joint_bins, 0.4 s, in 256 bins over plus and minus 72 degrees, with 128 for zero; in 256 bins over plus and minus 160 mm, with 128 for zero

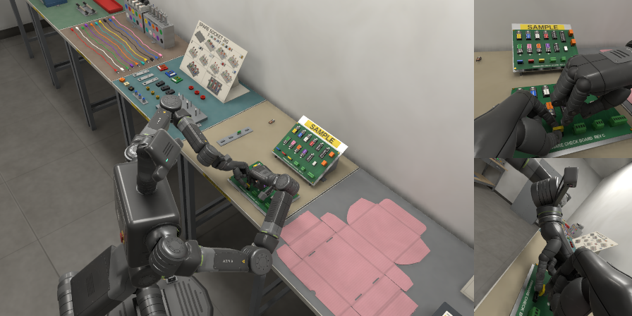R joints 68 7 -46 75 100 -80 -55, 471 105 69, -13 40 -91, -30 86 42, 0, tips 21 44 80, 18 47 124, 6 44 74, -10 40 66, -22 38 60. L joints 98 58 -101 136 33 -65 131, 462 123 44, 25 -56 -79, -92 -40 0, 0, tips 15 -39 124, 16 -54 125, 6 -45 63, -10 -43 56, -22 -42 51. Torso joints 216. Base. Camera -55 -916 1346, 29 65 -70, 93 -36 5

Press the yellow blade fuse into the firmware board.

126 128 127 128 127 129 126 0 128 128 128 128 128 128 128 128 128 128 128 128 128 128 128 127 128 128 128 127 128 128 0 129 129 129 128 128 128 128 128 128 128 128 128 128 128 128 128 128 128 128
